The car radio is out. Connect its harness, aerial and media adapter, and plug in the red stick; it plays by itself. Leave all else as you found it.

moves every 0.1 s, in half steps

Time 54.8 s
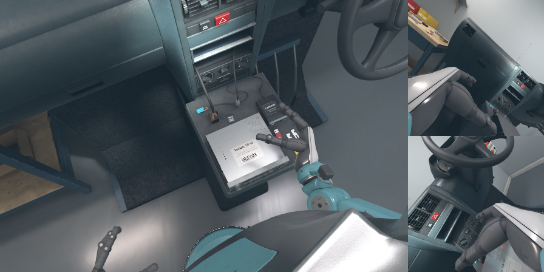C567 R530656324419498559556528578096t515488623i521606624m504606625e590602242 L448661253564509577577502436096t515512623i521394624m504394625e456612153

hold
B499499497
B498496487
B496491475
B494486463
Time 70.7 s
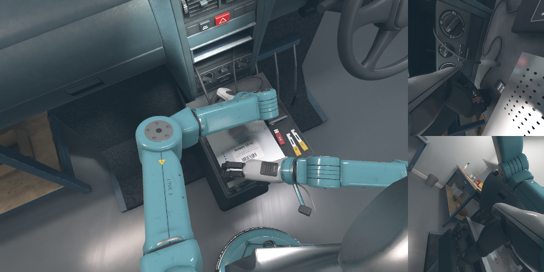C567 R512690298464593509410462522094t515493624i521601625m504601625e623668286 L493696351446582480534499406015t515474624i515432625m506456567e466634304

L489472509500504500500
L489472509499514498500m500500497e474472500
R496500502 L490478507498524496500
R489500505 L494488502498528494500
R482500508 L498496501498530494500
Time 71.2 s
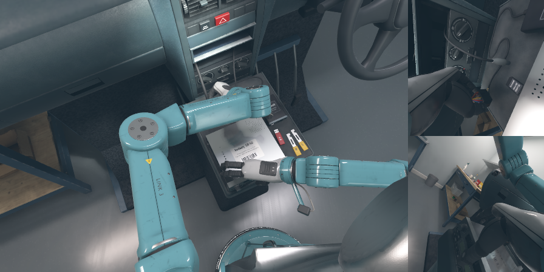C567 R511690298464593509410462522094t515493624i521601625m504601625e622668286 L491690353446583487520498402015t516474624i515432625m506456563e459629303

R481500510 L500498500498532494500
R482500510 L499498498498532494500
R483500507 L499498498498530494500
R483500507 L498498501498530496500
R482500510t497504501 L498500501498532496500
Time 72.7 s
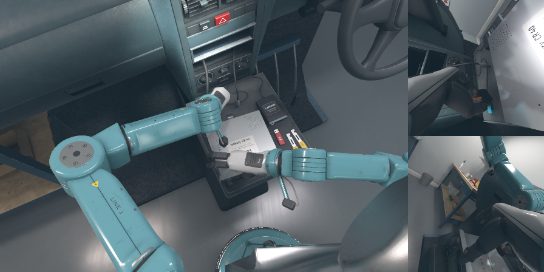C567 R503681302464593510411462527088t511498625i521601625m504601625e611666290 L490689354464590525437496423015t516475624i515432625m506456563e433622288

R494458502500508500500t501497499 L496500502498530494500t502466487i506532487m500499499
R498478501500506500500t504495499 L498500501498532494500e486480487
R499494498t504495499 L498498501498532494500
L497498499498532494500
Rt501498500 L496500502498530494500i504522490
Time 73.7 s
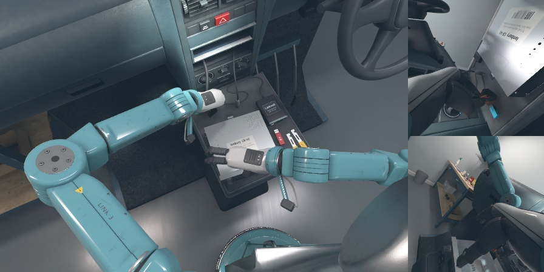C567 R502675302465593512412463531094t515492624i521601625m504601625e609665291 L490689355484593534409500458000t518464623i516442623m506455562e428614284

hold
Li505525488m499502506
Lt501473488m499500508
Lm500500508
Li505526487m500499509
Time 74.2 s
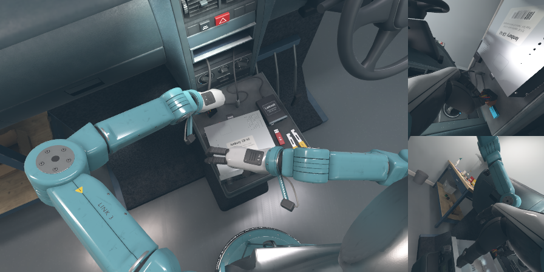C567 R502675302465593512412463531094t515492624i521601625m504601625e609665291 L490689355484593534409500458000t518463623i516442624m506456568e428614284

Lm500498509
Lm500498509
Lt501474488m500499508
hold
hold
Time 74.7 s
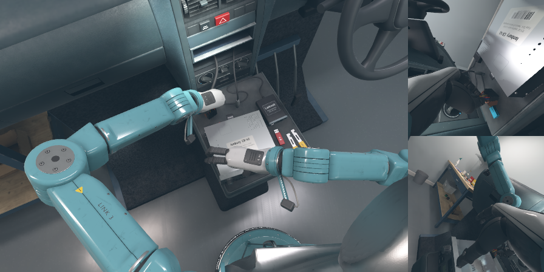C567 R502675302465593512412463531094t515492624i521601625m504601625e609665291 L490689355484593534409500458000t517463623i516442624m506456578e428614284

hold
hold
hold
Lm499504502
Lm499503503
Lm500502504
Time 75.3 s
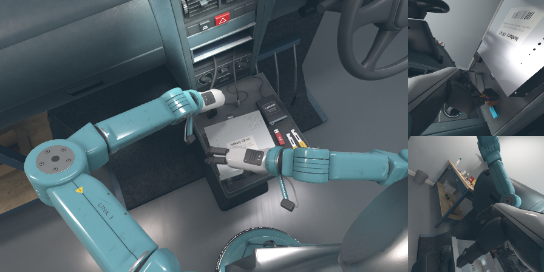C567 R502675302465593512412463531094t515492624i521601625m504601625e609665291 L490689355484593534409500458000t517463623i516442624m506459579e428614284

Lm500501505
Lm500501505
Lm500500506
Lm500500506
hold
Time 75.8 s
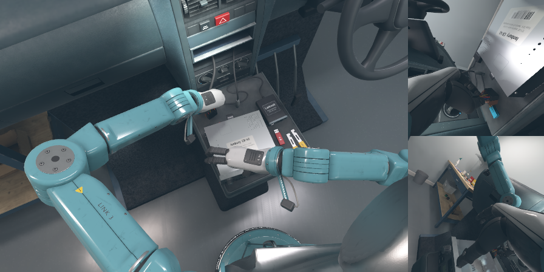C567 R502675302465593512412463531094t515492624i521601625m504601625e609665291 L490689355484593534409500458000t517462623i516442624m506462583e428614284

hold
Lm499500506
hold
Lm499499506
Lm500499507
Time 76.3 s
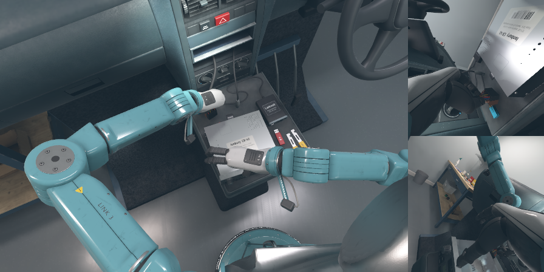C567 R502675302465593512412463531094t515492624i521601625m504601625e609665291 L490689355484593534409500458000t517463623i517442624m506463585e428614284

hold
Lm500498507
Lm500498507
hold
hold
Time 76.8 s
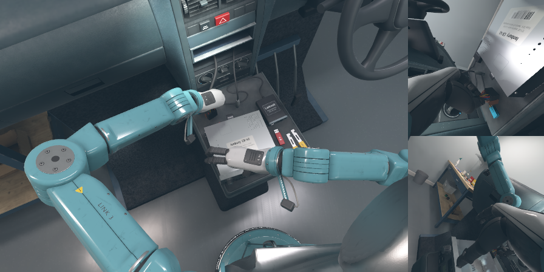C567 R502675302465593512412463531094t515492624i521601625m504601625e609665291 L490689355484593534409500458000t518462623i517442625m506464588e428614284

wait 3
Lm499498507
hold
Lm499498507
Lm500498507
hold
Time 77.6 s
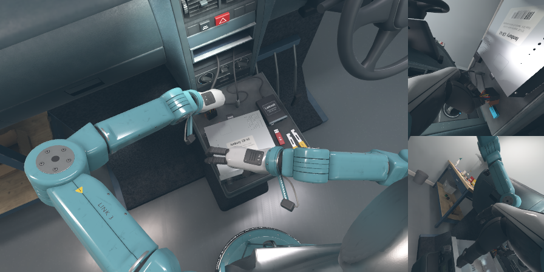C567 R502675302465593512412463531094t515492624i521601625m504601625e609665291 L490689355484593534409500458000t518463623i517443624m506465590e428614284

Lm500497507
hold
hold
hold
L501506502
L501512502
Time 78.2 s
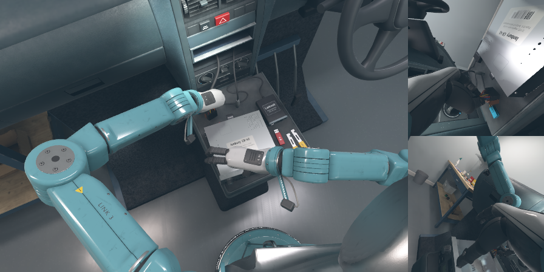C567 R502675302465593512412463531094t515492624i521601625m504601625e609665291 L490689355484593534409500458000t518463623i517443624m506465590e428615284

L500510500
hold
hold
hold
Lt497511501i498491501m500492484
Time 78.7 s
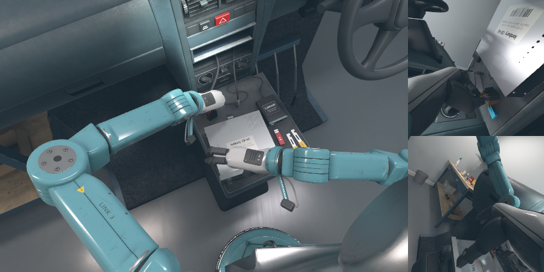C567 R502675302465593512412463531094t515492624i521601625m504601625e609665291 L490691355484593534409500458000t518463623i517442625m506465589e428615284

Lt496519502i498483501m500490483
Lt496528501i498475500m499491486
Lt499522500i499478500m499494494
Lt501509500i500491500m500496496
Lt501501500m500498498
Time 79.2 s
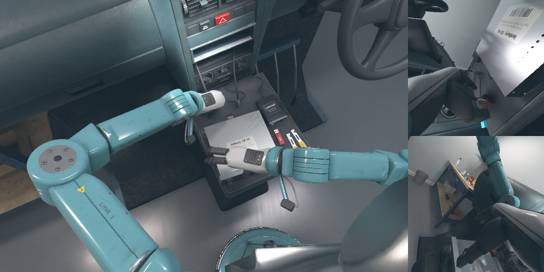C567 R502675302465593512412463531094t515492624i521601625m504601625e609665291 L490691355484593534409500458040t515489624i515417625m506452570e428615284

Li501502500m500501501
Li500502500m500502502
L502500499501498502500i500501500m500502502
L501500497503496503500m500502502
L502498495509494505500
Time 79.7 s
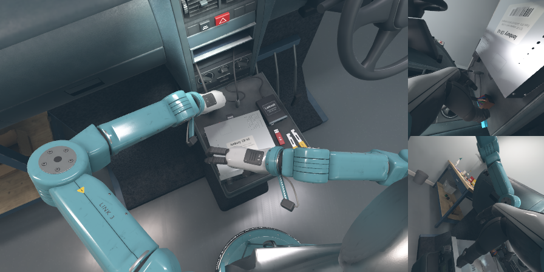C567 R502675302465593512412463531094t515492624i521601625m504601625e609665291 L490690355482592536410500456037t515488624i515419625m506455572e428616284

L503496492514490507500m500502502
L504494494513490505500
L502496499508494503500m500501501
hold
hold
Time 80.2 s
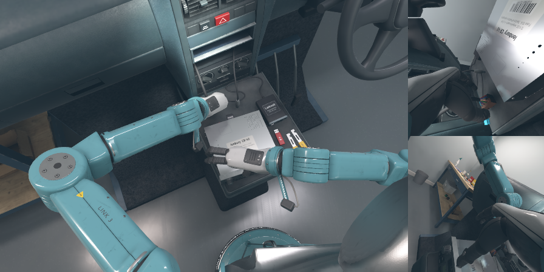C567 R502675302465593512412463531094t515492624i521601625m504601625e609665291 L491689354477588541413500451036t515488624i515419625m506456574e427620283

hold
R514506492501496502500t500504500i500494500m500495500 L507500497502488499500t500498500i500502500
R529512486501494502500 L513498495506474500500t501494500i501506500m500500499
R535514481501494502500t500504500i500495500m500495500 L517494495508466499500t500499500i500502500m501500500
R536514478502494504500t500504500i500495500m500495500 L516492497508464499500i500499500m500500501
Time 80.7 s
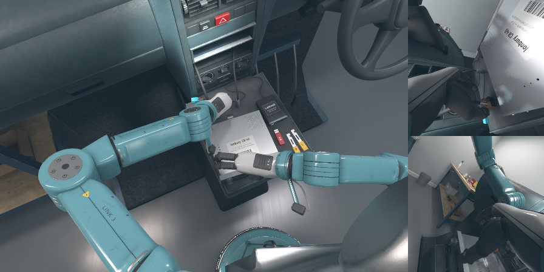C567 R508677299463592512412461527083t515497625i521594625m504596625e615666289 L493689353470587540424503435031t515485625i515422625m506456574e428624283

R534516479500494504500t500504500i500495500m500495500 L516494497509464501500t500502500m500500501e525520522
R531514485499494503500t500504500i500495500m500495500 L513496499511464500500e527520523
R518508492t500504500i500495500m500495500 L510498502511464500500e530522524
R505502496500498500500t500504500i500495500m500495500 L506498504508464499500
Rt500504500i500495500m500495500 L504500505508464499500
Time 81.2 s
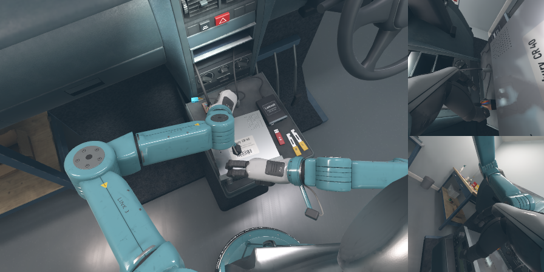C567 R513680296461591510412459524068t515503625i521586625m504588625e623667286 L495688353458584534449510414033t515487625i515420625m506456574e436630289

Rt500504500i500495500m500495500 L502500506509462501500
Rt500504500i500495500m500495500 L501500508509462501500
R501500502t500504500i500495500m500495500 L501498508509464501500
Rt500504500i500495500m500495500 L500500506509464501500
Rt500504500i500495500m500495500 L501500508509464501500e544512523
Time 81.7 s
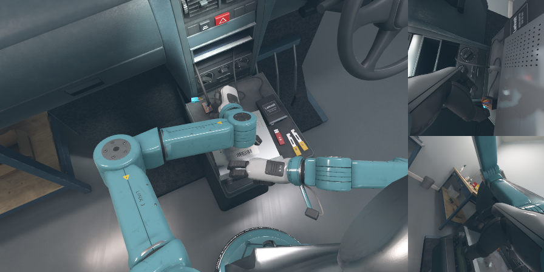C567 R513679296461591510412459524055t515509625i521578625m504580625e622667287 L495688355448582525481518403033t515487625i515420625m506456574e446636295

Rt500504500i500495500m500495500 L501500508508464499500
Rt500504500i500495500m500495500 L501498508508464499500
Rt500504500i500495500m500495500 L500500506509464501500
Rt500505500i500495500m500495500 L501500508509464501500
Rt500505500i500495500m500495500 L501500508508464499500
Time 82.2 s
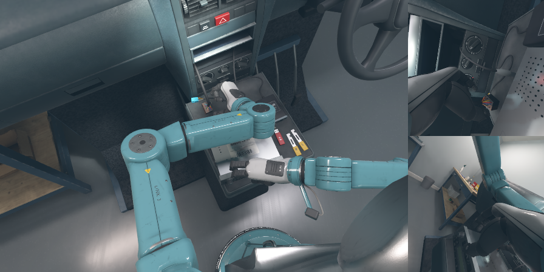C567 R513680296461591510412459524041t515516625i521570625m504572625e622667287 L495687356443581513515525404033t515487625i515420625m506456574e458640299

Rt500505500i500495500m500495500 L501498508508464499500
Rt500505500i500495500m500495500 L500498506509466501500
Rt500505500i500495500m500495500 L500498506507470501500
Rt500506500i500495500m500495500 L499500503504482500500
Rt500506500i500495500m500495500
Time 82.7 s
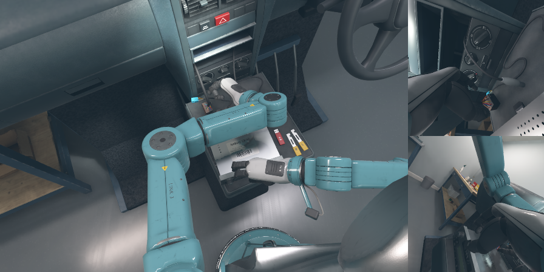C567 R513679296461591510412459524025t515523625i521563625m504564625e622667287 L495687357441581503538530412033t515487625i515420625m506456574e468643301

Rt500506500i500495500m500495500
Rt500506500i500495500m500495500
Rt500506500i500494500m500495500
Rt500506500i500494500m500495500
Rt500506500i500494500m500495500 L499500503
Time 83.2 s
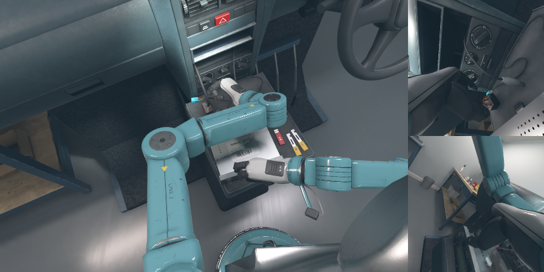C567 R513679296461591510412459524008t515532625i521554626m504556626e623667287 L495687357441581503537530412033t515487625i515420625m506456574e468643301

Rt500506500i500495500m500495500
Rt500506500m500495500
Rt500506500
Rt500506500
Rt500509497i500495498m500497499
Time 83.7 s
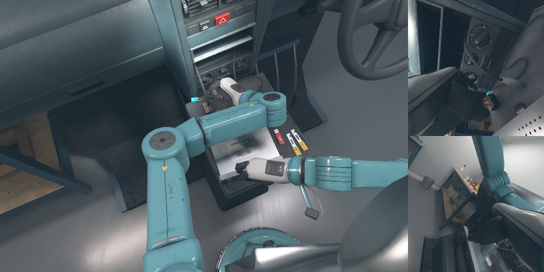C567 R513680296461591510412459524000t515540625i521551626m504551626e623667287 L495687357441581503537531412033t515487625i515420625m506456574e468643301

Rt501515494i499490496m500495497 L496506500t500499500i500501500e496494502
Rt502520491i499486493m500493496 L487518501
Rt504527486i498481490m500492495 L483526501
Rt504529484i496480489m501491495 L482528499500502500500
Rt505527486i495483491 L485522500
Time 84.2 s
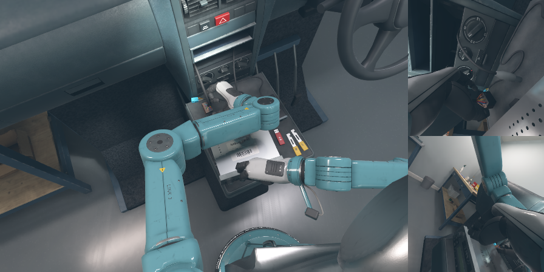C567 R513680296461591510412459524000t514547622i522548624m505549624e623667287 L491692358441581504536531412032t515486625i515421625m506456574e466644300

Ri497482491 L487518501
Rt505525487 L489516500
Ri497480490 L491516499
L494510500
L496504500
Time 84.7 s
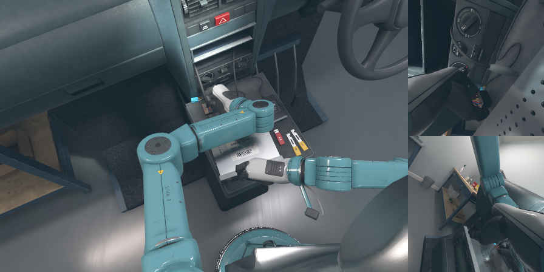C567 R513679296461591510412459524000t514546622i521550625m507549625e623667287 L489696358441581504536531412032t515486625i515421625m506456574e465646299

hold
hold
hold
hold
Lt500495500i500505500
hold
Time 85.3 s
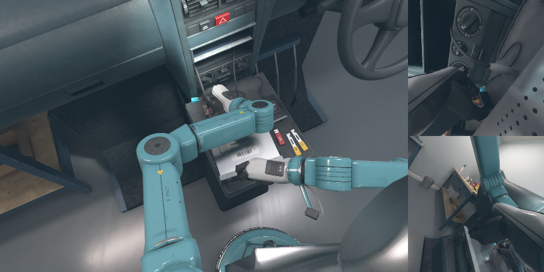C567 R513679296461591510412459524000t514546622i521550625m507549625e623667287 L489696358441581504536531412029t515484625i515423625m506456574e465646299

Lt500499500i500505500
Lt500502500i500505500
Li500505500
Li500505500
Li500505500
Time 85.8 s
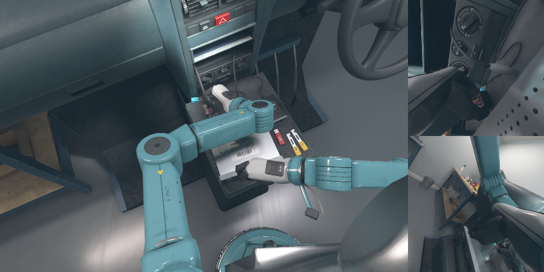C567 R513679296461591510412459524000t514546622i521550625m507549625e623667287 L489696358441581504536531412027t515485625i515431625m506456574e465646299

Li500505500
Li500505500
Li500505500
Li500505500
Li500505500
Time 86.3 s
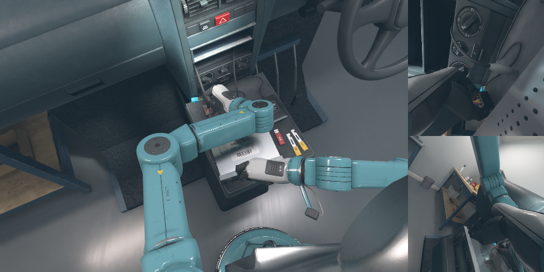C567 R513679296461591510412459524000t514546622i521550625m507549625e623667287 L489696358441581504536531412024t515486625i516438626m506456574e465646299

Li500506500
Lt500492499i501506498
Lt501479496i503516493m500500497
Lt502467492i505526488
Lt503465490i505529485m500500497
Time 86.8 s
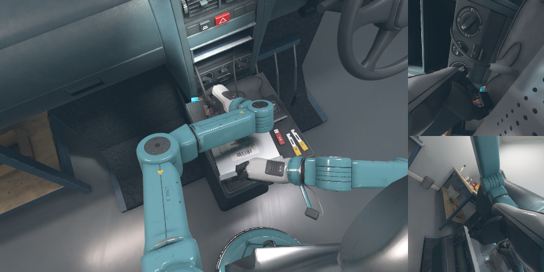C567 R513679296461591510412459524000t514546622i521550625m507549625e623667287 L489696358441581504536531412020t515483624i516441625m506456572e465646299

Lt503465490i506530485m500500497
Lt503465490m500500497
Lt503464490i505531485m500500497
Lt503464489m500500497
L502492499t503463489i506532484m500500497
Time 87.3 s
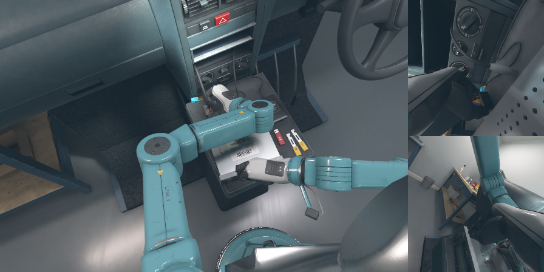C567 R513679296461591510412459524000t514546622i521550625m507549625e623667287 L489696358441581504536531412020t514483624i516441625m506456568e465646299

L502476495500502500500
L501470493497510499500t504463489i506533484m500500497
L500476494493520499500
L500486496491528499500
L500494496493532499500t504462488i507534483m500500497
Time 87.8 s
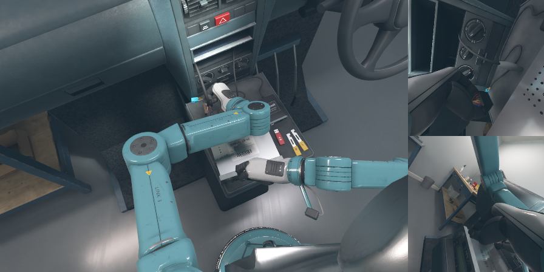C567 R513679296461591510412459524000t514546622i521550625m507549625e623667287 L489690356443581510522526406020t514483624i516441626m506455565e458642298

L500498496493532499500e459480489
L498498496491532499500
L499498498491532499500
L499500498492530497500
L499500498492530497500
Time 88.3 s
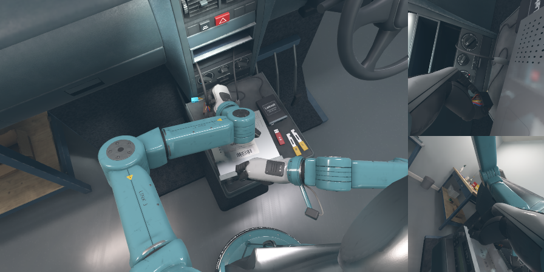C567 R513680296461591510412459524000t514546622i521550625m507549625e623667286 L489690356448583520493519402020t514483624i516441626m506455563e448638295

L499498498491532499500
L499498498491532499500
L499498498492532497500
L499498498492532497500
L498498496493532499500e469476483
